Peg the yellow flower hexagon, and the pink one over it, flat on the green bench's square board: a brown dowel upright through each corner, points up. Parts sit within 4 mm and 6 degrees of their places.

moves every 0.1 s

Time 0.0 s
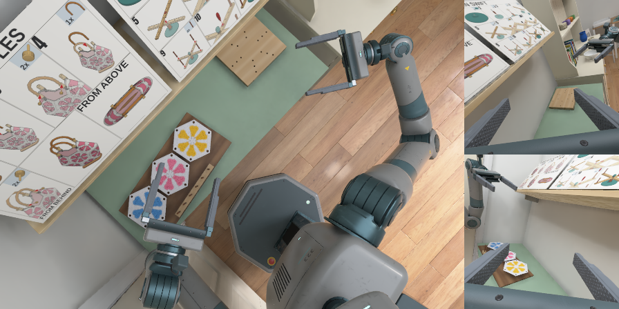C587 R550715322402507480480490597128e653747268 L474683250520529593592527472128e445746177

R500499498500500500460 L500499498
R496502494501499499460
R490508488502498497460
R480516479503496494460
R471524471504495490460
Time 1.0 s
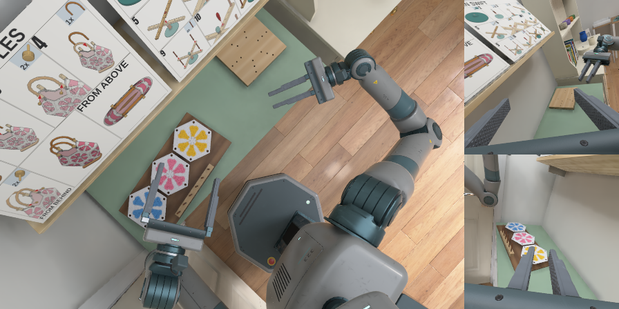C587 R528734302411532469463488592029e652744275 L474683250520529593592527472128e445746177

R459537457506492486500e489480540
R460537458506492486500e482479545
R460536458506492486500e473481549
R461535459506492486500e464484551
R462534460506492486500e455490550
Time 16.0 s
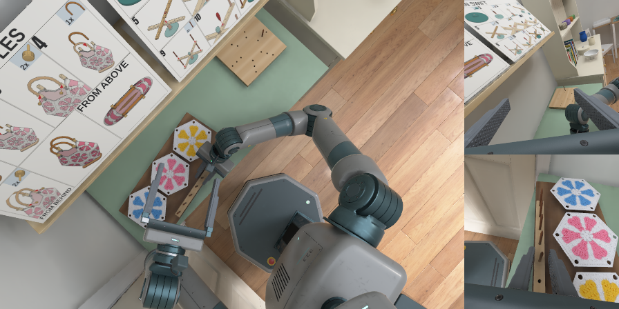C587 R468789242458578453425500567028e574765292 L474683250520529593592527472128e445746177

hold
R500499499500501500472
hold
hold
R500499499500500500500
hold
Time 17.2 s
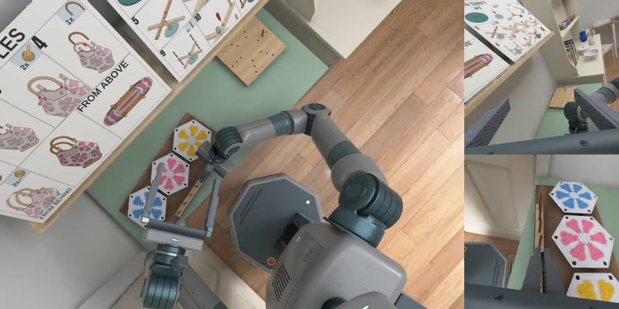C587 R468784242458578453426501568005e572764294 L474683250520529593592527472128e445746177

R504469518500513501500
R509477536500517500500
R514487553500520500500e534491513
R516494562500521500500e541490513
R517498567500521500500e544489512
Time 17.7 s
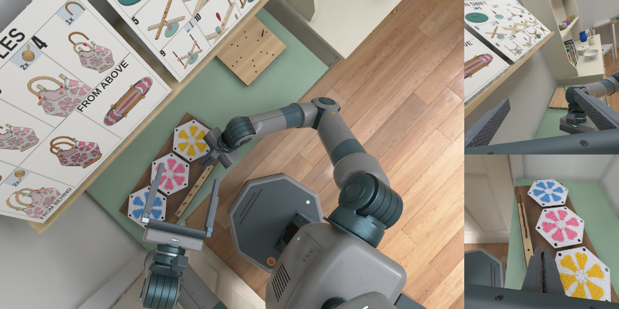C587 R471776255449577463442501581005e581761298 L474683250520529593592527472128e445746177

R518499568501521500500
R518499569501521500500
R518499569501522500500
R518499569501522500500
R519499568501522500500
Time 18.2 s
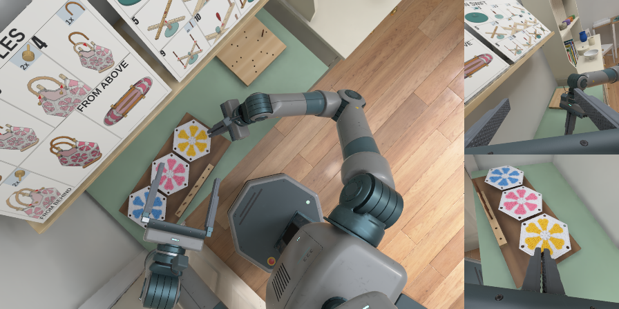C587 R480776287439577482473501596005e599755302 L474683250520529593592527472128e445746177

R519499568501521500500
R519499569501521500500e525491502
R519499569501521500500
R520499569501522500500
R520498569501522500500
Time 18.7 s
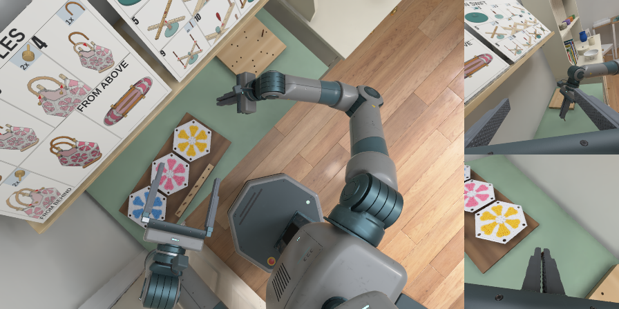C587 R488776316437577501503501600005e610750303 L474683250520529593592527472128e445746177

R520499569501522500500
R520498569501522500500
R521499568501522500500
R521499568500522500500
R522499568501522500500
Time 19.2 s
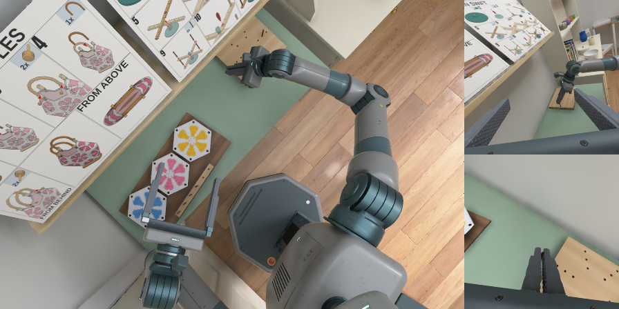C587 R497776346440578521534501594005e614748304 L474683250520529593592527472128e445746177

R521498568501521500500e492500504
R522498568501521500500
R522498568501522500500
R522499567501522500500
R521504563501521499500
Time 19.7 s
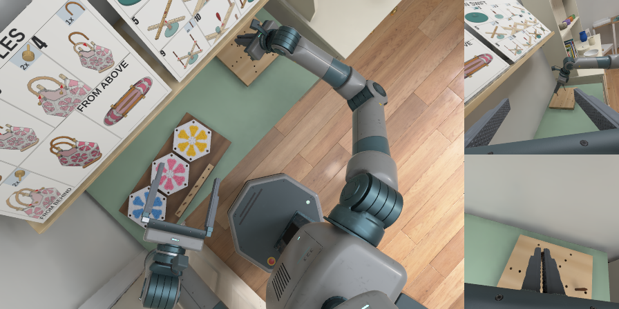C587 R507776375450578538561501579005e611747307 L474683250520529593592527472128e445746177

R518510556501519500500
R513517538501513500500
R507521520
R503516507
hold
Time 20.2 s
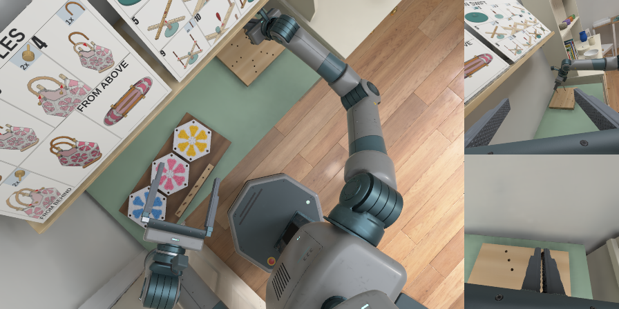C587 R512783391457577547574500567005e607748307 L474683250520529593592527472128e445746177

hold
hold
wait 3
R499498498
hold
hold
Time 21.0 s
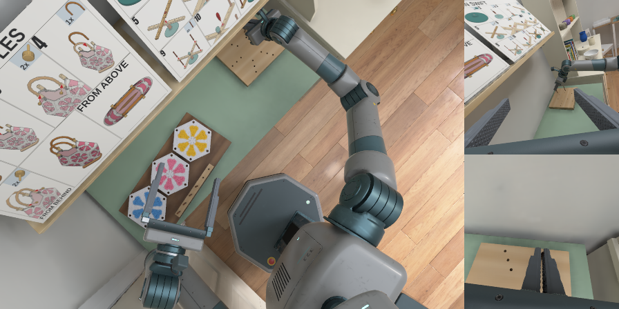C587 R512783391457577547574500567005e606748307 L474683250520529593592527472128e445746177

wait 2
R500499499
R500501499
R500502499
R500502499
R501502499
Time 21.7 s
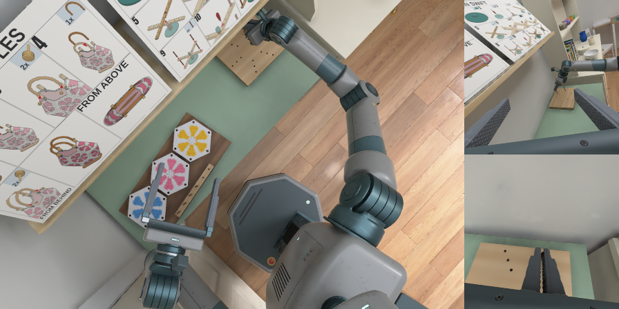C587 R512784391457577547574500567005e606749307 L474683250520529593592527472128e445746177

R501502499
R501502498
R500502498
R500504498
R500505499
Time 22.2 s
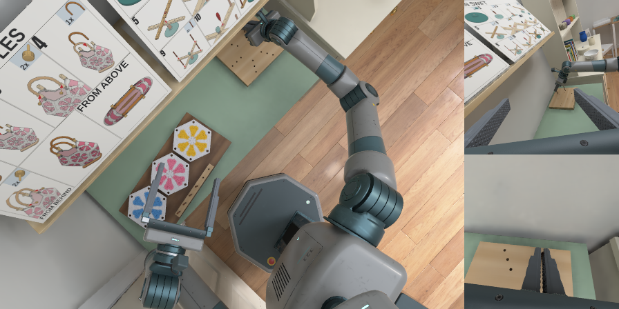C587 R512786391457577547574500567005e606749306 L474683250520529593592527472128e445746177

R501506499
R501505499
R501505499
R501505499
R501506499
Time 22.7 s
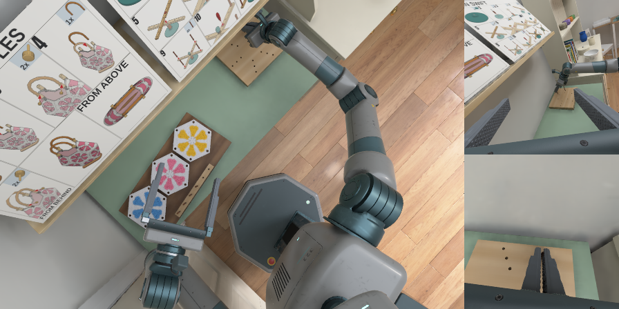C587 R512789391457577547574500567005e606750306 L474683250520529593592527472128e445746177

R501506499
hold
hold
hold
R501500499500500499523
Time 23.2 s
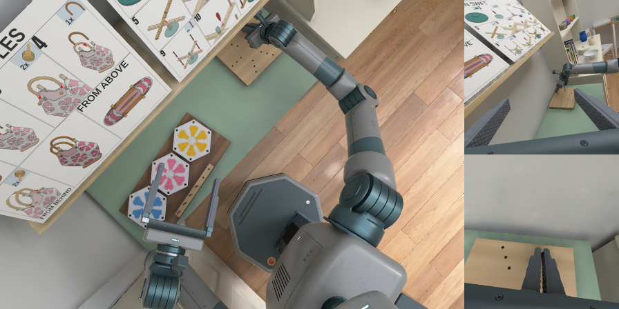C587 R512790391457577547574500567005e606751305 L474683250520529593592527472128e445746177

hold
hold
R500498499500500500500
R502491495
R507481491e506498499
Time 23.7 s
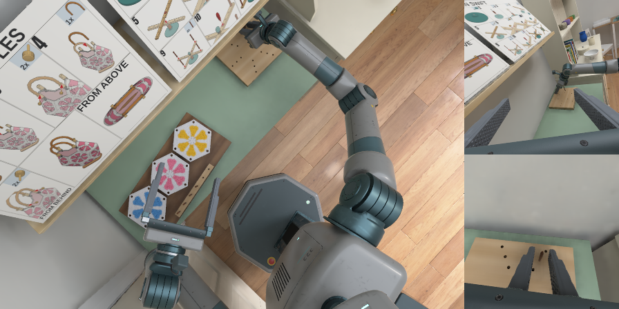C587 R512791391457578547574500567028e606751305 L474683250520529593592527472128e445746177

R512468483
R515458473500499500500
R509459461500494500500
R498471449500487500500
R486485440500481499500
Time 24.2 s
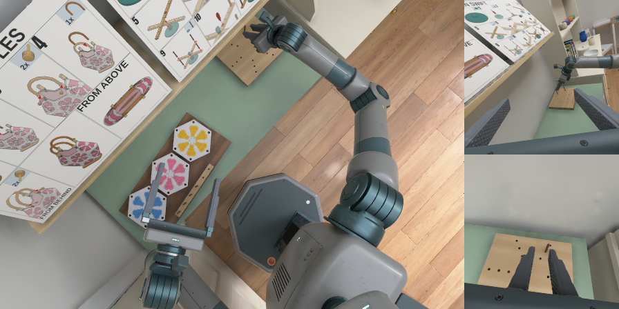C587 R516778381456577546572500570028e615747304 L474683250520529593592527472128e445746177

R479494433499477499500
R476498430499475499500
R475499429499475499500
R475500428500475499500
R475500428500475499500
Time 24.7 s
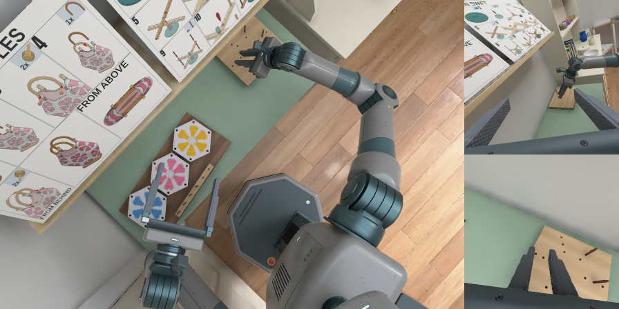C587 R507775354445578529546499589028e620746303 L474683250520529593592527472128e445746177

R475500428500475499500e493503501
R475500427499475499500e489504502
R476500427499475499500e485505502
R476500428499475499500e482506503
R477500428499475499500
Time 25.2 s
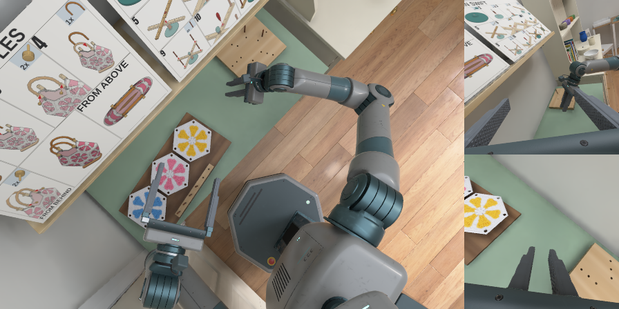C587 R495776322439579507509498600028e616747304 L474683250520529593592527472128e445746177

R478500429499475499500
R478499428499475499500
R478499429500475500500
R478499428500475500500
R479499429500475499500
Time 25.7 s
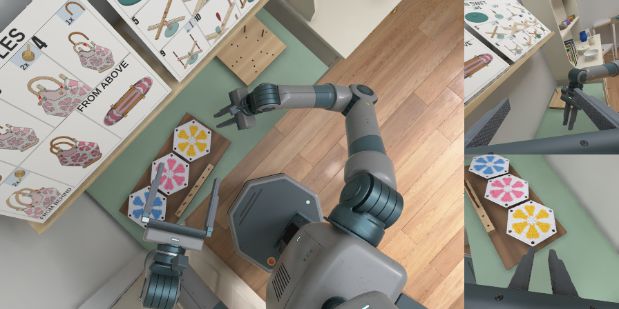C587 R485776293442580485473498596028e603751305 L474683250520529593592527472128e445746177

R479499429499475499500
R479499430499476499500e450515492
R480500431500476499500e447516489
R480500430500476499500
R481500432500476499500
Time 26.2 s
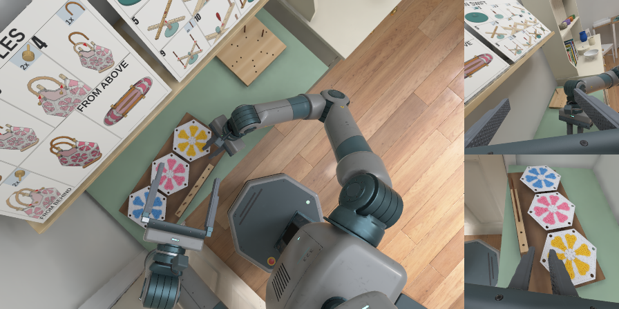C587 R475777264452581466441499581028e583758302 L474683250520529593592527472128e445746177

R482499436500477499500
R485499445500480499500
R489499457500485499500
R493499471500490500500
hold
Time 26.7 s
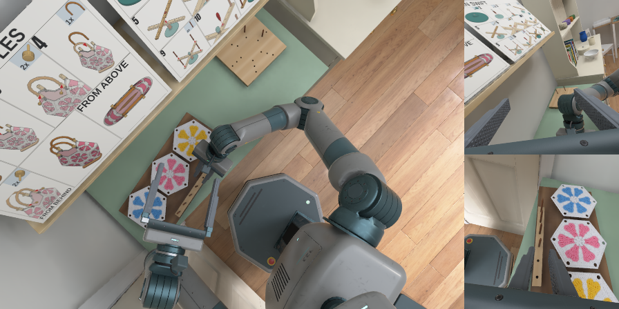C587 R468777242464582455422500562028e564760298 L474683250520529593592527472128e445746177

hold
hold
hold
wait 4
R501500499
hold
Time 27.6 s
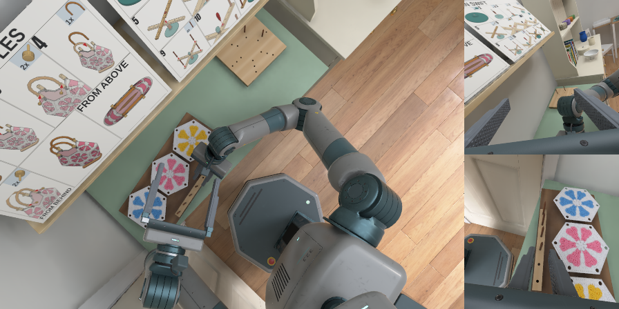C587 R468777241464581454421499561028e563760297 L474683250520529593592527472128e445746177

hold
hold
R497508494
R493516489499500500500
R490524484
R489526483
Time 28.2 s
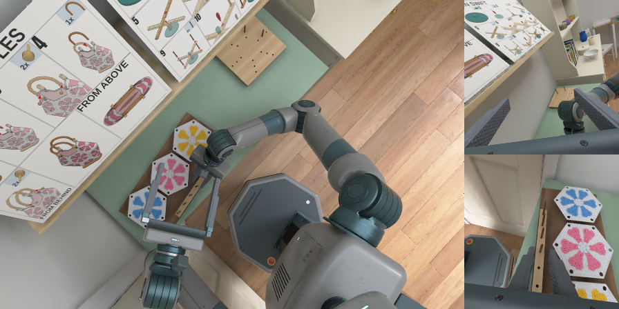C587 R466781239464581454421500561028e563762295 L474683250520529593592527472128e445746177

R489525483
R491521486500500500500e495510483
R494513491
hold
hold
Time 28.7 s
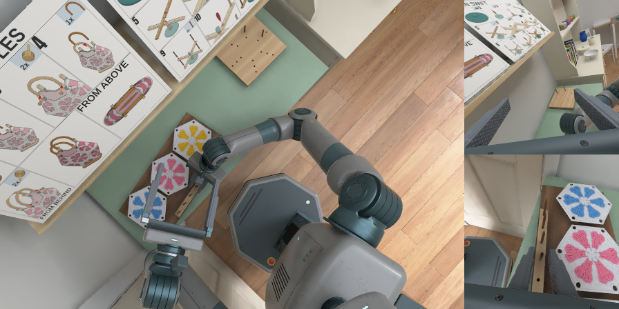C587 R462789234465581453421501561028e562766289 L474683250520529593592527472128e445746177

hold
hold
R501500499500500500472
hold
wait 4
R500495499
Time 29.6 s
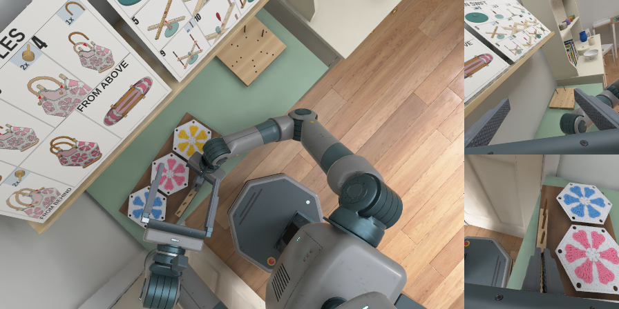C587 R462789234464581453421500561005e562766289 L474683250520529593592527472128e445746177

R500486499
R500475499500502500500
R500468500500505500500
R504468508500510500500
R511473523500516500500
